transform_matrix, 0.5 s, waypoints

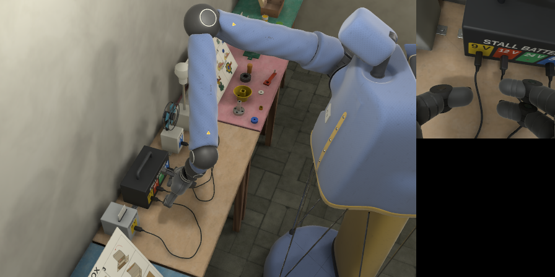R 716 68 100, 40 -24 -88, -28 -95 13, 30, tips 0 -27 159, 15 25 160, -15 25 160. Base. Camera 555 1101 1501, 1 -69 -73, -100 -2 0
matrix: 0.872 -0.279 0.402 0.716 -0.193 -0.951 -0.240 0.068 0.450 0.132 -0.883 0.100; gripper: 0.030; thumb: 0.000 -0.027 0.159; index: 0.015 0.025 0.160; middle: -0.015 0.025 0.160
base: 0.000 0.000 0.000

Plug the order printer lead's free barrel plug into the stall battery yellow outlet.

matrix: 0.829 -0.053 0.556 0.664 -0.042 -0.999 -0.032 0.064 0.557 0.003 -0.830 0.141; gripper: 0.056; thumb: 0.000 -0.040 0.165; index: 0.015 0.039 0.166; middle: -0.015 0.039 0.167
